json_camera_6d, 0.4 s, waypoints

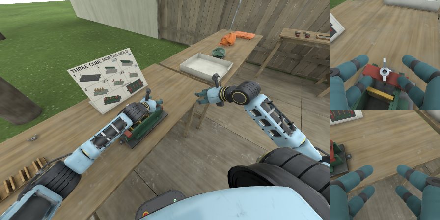R 194 -76 585, -37 -7 93, 88 -36 32, 34, tips 19 -25 131, 19 25 131, -19 25 131, -19 -25 131. L -60 -49 650, 29 -28 92, 94 26 -22, 49, tips 19 33 131, 19 -32 131, -19 -29 130, -19 28 130. Base. Camera 563, 0 -67 -75
{"right": {"position": [0.194, -0.076, 0.585], "rotation": [-0.309, -0.930, -0.197, 0.875, -0.359, 0.323], "gripper": 0.034, "thumb": [0.019, -0.025, 0.131], "index": [0.019, 0.025, 0.131], "middle": [-0.019, 0.025, 0.131], "ring": [-0.019, -0.025, 0.131]}, "left": {"position": [-0.060, -0.049, 0.650], "rotation": [0.178, -0.926, -0.333, 0.941, 0.259, -0.217], "gripper": 0.049, "thumb": [0.019, 0.033, 0.131], "index": [0.019, -0.032, 0.131], "middle": [-0.019, -0.029, 0.130], "ring": [-0.019, 0.028, 0.130]}, "base": [0.000, 0.000, 0.000]}

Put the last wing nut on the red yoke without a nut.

{"right": {"position": [0.194, -0.076, 0.585], "rotation": [-0.310, -0.930, -0.197, 0.875, -0.360, 0.322], "gripper": 0.033, "thumb": [0.019, -0.025, 0.131], "index": [0.019, 0.025, 0.131], "middle": [-0.019, 0.025, 0.131], "ring": [-0.019, -0.024, 0.130]}, "left": {"position": [-0.061, -0.052, 0.645], "rotation": [0.178, -0.926, -0.334, 0.941, 0.259, -0.217], "gripper": 0.054, "thumb": [0.019, 0.035, 0.131], "index": [0.019, -0.035, 0.131], "middle": [-0.019, -0.035, 0.131], "ring": [-0.019, 0.034, 0.131]}, "base": [0.000, 0.000, 0.000]}
